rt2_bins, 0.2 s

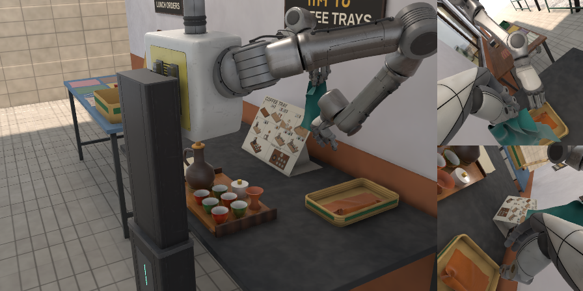R 487 -126 284, 48 -4 -88, 15 99 3, 35, tips 14 25 134, 25 77 135, 6 77 135, -11 77 132. L 515 -23 483, 8 0 -100, 12 99 1, 0, tips 18 -45 135, 25 -54 136, 7 -53 136, -11 -51 131. Base. Camera -575 -1086 828, 50 79 -36, 83 -55 -4

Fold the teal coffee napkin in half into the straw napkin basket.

0 121 136 126 123 106 138 167 128 128 128 128 128 128 128 128 128 128 128 128 128 128 128 128 128 128 255 128 128 128 128 128 128 128 128 128 128 128 128 128 128 128
